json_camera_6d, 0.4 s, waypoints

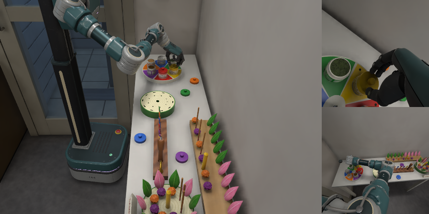R 75 -246 1474, -2 77 64, 100 0 3, 29, tips 15 24 124, 24 68 125, 7 68 125, -10 41 60, -22 40 54. Base. Camera 841, 2 -77 -64
{"arm": {"position": [0.075, -0.246, 1.474], "rotation": [-0.023, -0.639, 0.769, 1.000, 0.002, 0.031], "gripper": 0.029, "thumb": [0.015, 0.024, 0.124], "index": [0.024, 0.068, 0.125], "middle": [0.007, 0.068, 0.125], "ring": [-0.010, 0.041, 0.060], "little": [-0.022, 0.040, 0.054]}, "base": [0.000, 0.000, 0.000]}

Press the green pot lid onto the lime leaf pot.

{"arm": {"position": [0.123, -0.138, 1.372], "rotation": [-0.023, -0.639, 0.769, 1.000, 0.001, 0.031], "gripper": 0.030, "thumb": [0.015, 0.024, 0.124], "index": [0.024, 0.069, 0.125], "middle": [0.007, 0.069, 0.125], "ring": [-0.010, 0.040, 0.066], "little": [-0.021, 0.039, 0.058]}, "base": [0.000, 0.000, 0.000]}
